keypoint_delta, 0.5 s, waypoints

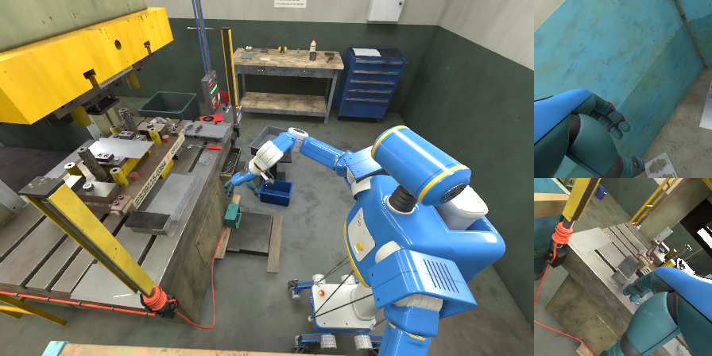R -93 666 588, 0 100 0, -100 0 1, 96, tips 15 -12 123, 21 106 124, 4 106 125. L -14 1119 -308, -2 100 -8, 32 8 94, 39, tips 15 -20 124, 21 -74 125, 4 -74 125. Base. Camera 1336, 0 70 72, 100 0 0

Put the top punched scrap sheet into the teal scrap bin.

R502499500499501500499500500 L499382497514511536478484430t500530500i500471500m500470499 B500500500
